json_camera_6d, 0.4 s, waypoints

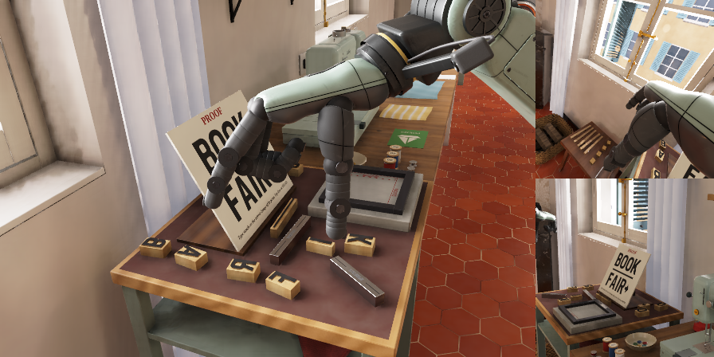R 6 28 440, -25 95 18, -97 -25 -3, 75, tips 20 -10 148, 20 117 150, 8 53 90, -13 48 80. Base. Camera 484, -6 -90 -44
{"arm": {"position": [0.006, 0.028, 0.440], "rotation": [-0.016, 0.185, -0.983, -0.968, -0.248, -0.031], "gripper": 0.075, "thumb": [0.020, -0.010, 0.148], "index": [0.020, 0.117, 0.150], "middle": [0.008, 0.053, 0.090], "ring": [-0.013, 0.048, 0.080]}, "base": [0.000, 0.000, 0.000]}

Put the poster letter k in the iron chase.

{"arm": {"position": [0.041, 0.035, 0.513], "rotation": [0.209, 0.396, -0.894, -0.941, -0.166, -0.294], "gripper": 0.052, "thumb": [0.020, 0.008, 0.149], "index": [0.020, 0.101, 0.150], "middle": [0.008, 0.053, 0.089], "ring": [-0.014, 0.048, 0.080]}, "base": [0.000, 0.000, 0.000]}
